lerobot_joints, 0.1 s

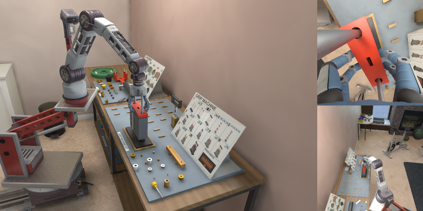R joints 35 29 97 0 53 -38, 743 -326 206, 0 0 -100, 100 6 0, 49, tips 18 -40 146, 18 26 146, -18 39 146, -18 -26 146. Torso joints 418. Base. Camera 830 -1467 798, 2 90 -44, 100 0 4
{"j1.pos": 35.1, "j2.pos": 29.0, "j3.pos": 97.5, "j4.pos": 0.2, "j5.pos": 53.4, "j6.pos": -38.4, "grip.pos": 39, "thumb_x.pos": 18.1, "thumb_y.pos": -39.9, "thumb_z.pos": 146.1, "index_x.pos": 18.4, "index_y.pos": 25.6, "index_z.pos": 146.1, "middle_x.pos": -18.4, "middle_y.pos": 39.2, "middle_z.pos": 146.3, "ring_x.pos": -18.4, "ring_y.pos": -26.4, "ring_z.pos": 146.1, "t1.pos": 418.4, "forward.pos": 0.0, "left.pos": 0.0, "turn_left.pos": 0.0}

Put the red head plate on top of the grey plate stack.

{"j1.pos": 35.2, "j2.pos": 29.0, "j3.pos": 97.5, "j4.pos": 0.2, "j5.pos": 53.4, "j6.pos": -38.5, "grip.pos": 28, "thumb_x.pos": 18.2, "thumb_y.pos": -13.0, "thumb_z.pos": 139.6, "index_x.pos": 18.4, "index_y.pos": -11.8, "index_z.pos": 128.6, "middle_x.pos": -18.4, "middle_y.pos": 0.3, "middle_z.pos": 134.6, "ring_x.pos": -18.4, "ring_y.pos": 12.4, "ring_z.pos": 127.8, "t1.pos": 418.6, "forward.pos": -0.1, "left.pos": 0.1, "turn_left.pos": 0.0}
